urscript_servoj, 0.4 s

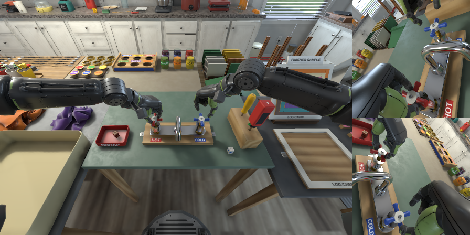R joints 88 48 -84 110 79 -60 19, 485 -111 1000, -2 -2 -100, 70 71 -2, 26, tips 15 19 124, 15 76 126, 6 44 74, -10 40 66, -22 39 59. L joints 103 43 -113 111 74 -39 30, 484 91 954, 2 0 -100, -69 72 -1, 11, tips 15 -29 124, 16 -63 125, 7 -45 62, -10 -43 56, -22 -41 51. Torso joints 424. Base. Head 0 48. Camera 102 0 1391, 67 0 -75, 0 -100 0
servoj([1.5342, 0.8324, -1.4707, 1.9153, 1.3774, -1.0538, 0.3362]) # right
rq_move(186) # right
set_thumb([0.015, 0.019, 0.124]) # right
set_index([0.015, 0.076, 0.126]) # right
set_middle([0.006, 0.044, 0.074]) # right
set_ring([-0.010, 0.040, 0.066]) # right
set_little([-0.022, 0.039, 0.059]) # right
servoj([1.7949, 0.7567, -1.9674, 1.9358, 1.2970, -0.6874, 0.5271]) # left
rq_move(227) # left
set_thumb([0.015, -0.029, 0.124]) # left
set_index([0.016, -0.063, 0.125]) # left
set_middle([0.007, -0.045, 0.062]) # left
set_ring([-0.010, -0.043, 0.056]) # left
set_little([-0.022, -0.041, 0.051]) # left
set_torso([0.424])
set_base([0.000, 0.000, 0.0000])
set_head([-0.0016, 0.8388])

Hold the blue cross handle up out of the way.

servoj([1.4647, 0.8393, -1.4902, 1.9240, 1.3088, -0.9864, 0.3407]) # right
rq_move(217) # right
set_thumb([0.016, 0.030, 0.122]) # right
set_index([0.016, 0.064, 0.123]) # right
set_ring([-0.010, 0.041, 0.065]) # right
set_little([-0.021, 0.039, 0.058]) # right
servoj([1.7926, 0.7566, -1.9684, 1.9343, 1.2964, -0.6852, 0.5262]) # left
rq_move(255) # left
set_thumb([0.017, -0.047, 0.118]) # left
set_index([0.018, -0.046, 0.119]) # left
set_ring([-0.011, -0.042, 0.056]) # left
set_base([0.000, 0.000, 0.0001])
